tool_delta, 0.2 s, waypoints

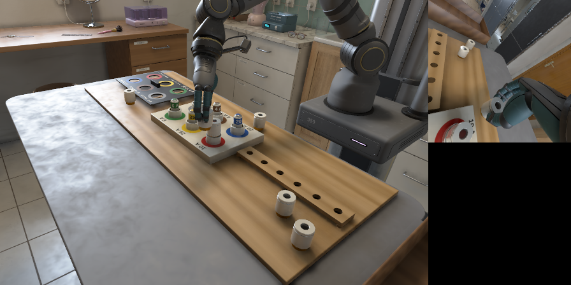R -7 276 578, 0 100 1, -21 1 -98, 27, tips 13 19 104, 20 59 105, 6 58 105. Base. Camera 408, 2 52 86, 100 -4 0

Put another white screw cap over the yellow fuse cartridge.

R463431484498501450486t502518495i499491498m500492497 B500500500
